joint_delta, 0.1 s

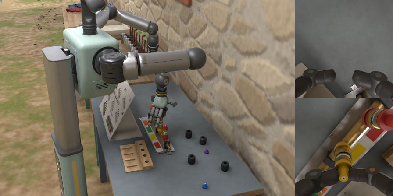R joints 94 17 -116 115 -68 -4 -27, 389 -64 113, -4 -3 -100, -84 -54 6, 9, tips 0 -14 128, 23 89 140, 0 12 130, -23 78 145. L joints 112 47 -129 93 -66 13 -96, 559 345 199, 1 0 -100, 63 -77 1, 20, tips 0 20 129, 23 -102 129, 0 -18 130, -23 -102 129. Torso joints 857. Base. Camera -346 -1374 1006, 40 80 -45, 89 -45 0

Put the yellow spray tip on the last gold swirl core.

R499500499499501500500497i500500500m500499500 L500500500499500500500501t500500500i500500500m500500500r500500500 B500500500
